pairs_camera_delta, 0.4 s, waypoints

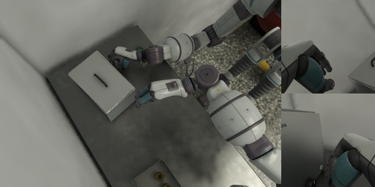R -161 -148 1214, -63 54 55, -69 -72 -8, 0, tips 30 55 100, 26 59 153, 8 54 93. L 9 28 874, -61 44 66, 72 -3 69, 21, tips 21 -37 153, 29 -78 155, 6 -79 155. Camera 1129, 0 -32 -95

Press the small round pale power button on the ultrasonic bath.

R: position x=-10 y=+8 z=-3 thumb thumb_x=+0 thumb_y=+0 thumb_z=+0 index index_x=+0 index_y=-1 index_z=+0 middle middle_x=+0 middle_y=+0 middle_z=+0 | L: position x=+0 y=+0 z=-1 grip=+1 thumb thumb_x=+0 thumb_y=+0 thumb_z=+0 index index_x=-1 index_y=-1 index_z=+0 middle middle_x=+0 middle_y=+0 middle_z=+0
